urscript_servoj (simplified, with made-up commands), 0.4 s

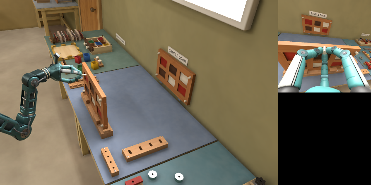R joints 13 26 133 -6 -67 114, 565 -220 299, 55 -81 -21, -82 -48 -30, 8, tips 0 -13 151, 11 6 151, -11 6 151. Torso joints 573. Base. Camera -353 -858 939, 78 25 -57, 33 -94 4
servoj([0.2183, 0.4521, 2.3184, -0.1107, -1.1689, 1.9897])
rq_move(241)
set_thumb([0.000, -0.013, 0.151])
set_index([0.011, 0.006, 0.151])
set_middle([-0.011, 0.006, 0.151])
set_torso([0.573])
set_base([0.000, 0.000, 0.0000])

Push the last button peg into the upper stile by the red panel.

servoj([0.0341, 0.3799, 2.1322, -0.1542, -0.9221, 1.8126])
rq_move(220)
set_thumb([0.000, 0.012, 0.135])
set_index([-0.019, -0.011, 0.127])
set_middle([0.019, -0.011, 0.126])
set_base([0.000, 0.000, 0.0001])
